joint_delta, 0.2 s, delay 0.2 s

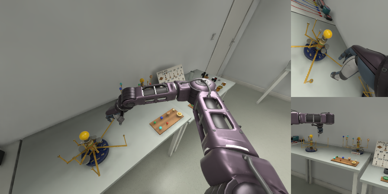R joints 92 39 -97 113 71 -52 31, 481 -10 219, 0 0 -100, 64 77 0, 29, tips 13 10 104, 13 68 105, 5 36 62, -8 34 55, -18 32 50. Torso joints 704. Base. Camera 131 -35 637, 72 -29 -63, -38 -93 0

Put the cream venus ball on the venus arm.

R487635478519426495586501t500501500i500500501m500500500r500500499l500500500
